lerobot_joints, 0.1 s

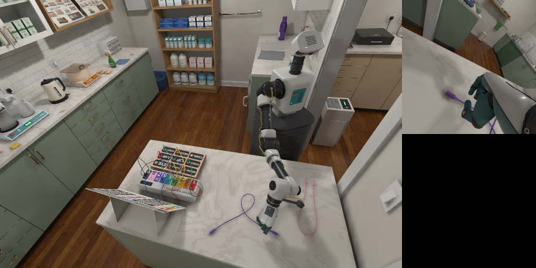R joints 48 16 54 -12 -72 41, 634 -455 916, 0 0 -100, 66 -75 0, 5, tips 18 32 106, 18 62 108, 7 43 74, -10 40 66, -21 39 60. Torso joints 366. Base. Camera 939 -769 1898, -73 12 -68, 24 97 -9
{"j1.pos": 47.8, "j2.pos": 16.0, "j3.pos": 54.0, "j4.pos": -12.4, "j5.pos": -72.4, "j6.pos": 40.6, "grip.pos": 5, "thumb_x.pos": 17.7, "thumb_y.pos": 32.2, "thumb_z.pos": 106.3, "index_x.pos": 17.8, "index_y.pos": 61.8, "index_z.pos": 108.0, "middle_x.pos": 6.5, "middle_y.pos": 43.2, "middle_z.pos": 74.3, "ring_x.pos": -9.9, "ring_y.pos": 40.1, "ring_z.pos": 66.0, "little_x.pos": -21.5, "little_y.pos": 38.6, "little_z.pos": 59.7, "t1.pos": 366.2, "forward.pos": 0.0, "left.pos": 0.0, "turn_left.pos": 0.0}

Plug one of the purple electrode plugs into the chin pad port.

{"j1.pos": 48.3, "j2.pos": 15.4, "j3.pos": 52.7, "j4.pos": -12.8, "j5.pos": -71.6, "j6.pos": 40.7, "grip.pos": 5, "thumb_x.pos": 17.6, "thumb_y.pos": 31.4, "thumb_z.pos": 106.2, "index_x.pos": 17.8, "index_y.pos": 61.4, "index_z.pos": 108.0, "middle_x.pos": 6.5, "middle_y.pos": 43.3, "middle_z.pos": 74.5, "ring_x.pos": -10.0, "ring_y.pos": 40.1, "ring_z.pos": 65.5, "little_x.pos": -21.2, "little_y.pos": 38.6, "little_z.pos": 59.8, "t1.pos": 366.2, "forward.pos": 0.0, "left.pos": 0.1, "turn_left.pos": 0.0}
